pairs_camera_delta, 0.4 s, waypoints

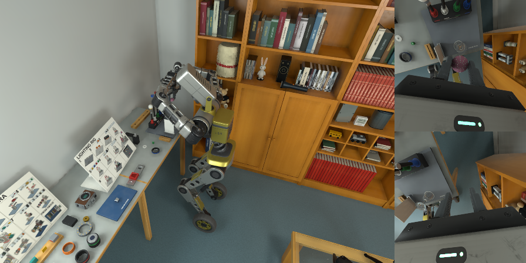R -166 -365 2039, -3 79 62, 43 -55 72, 42. L -195 -249 1791, -8 64 77, 72 -50 49, 38. Base. Camera 1227, 3 -78 -62

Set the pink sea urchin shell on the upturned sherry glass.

R: position x=+0 y=+0 z=+0 | L: position x=+12 y=+50 z=+77 rotation rx=+3.6 ry=+12.9 rz=+18.6 grip=-3 | base forward=+0 left=+0 turn_left=+0.0
